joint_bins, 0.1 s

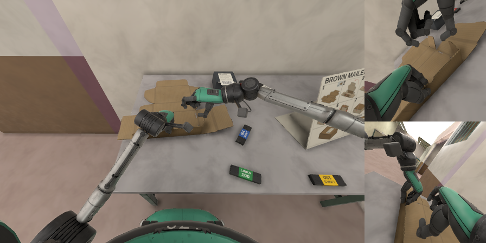R joints 68 50 -79 95 131 -39 -67, 488 -36 915, 4 47 -88, 19 87 46, 32, tips 16 15 108, 16 80 109, 6 44 75, -10 40 66, -22 39 60. L joints 13 12 -31 118 -2 -81 26, 455 54 840, 5 -1 -100, -99 16 -5, 0, tips 17 -40 123, 21 -53 125, 3 -49 124, -12 -46 121, -27 -49 109. Torso joints 270. Base. Head 0 46. Camera 120 0 1317, 62 0 -78, 0 -100 0

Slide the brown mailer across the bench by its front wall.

128 127 128 128 127 129 129 86 128 128 128 128 128 128 128 128 128 128 128 128 128 128 128 128 128 128 128 128 128 128 0 128 128 128 128 128 128 128 128 128 128 128 128 128 128 128 128 128 128 128 128 128
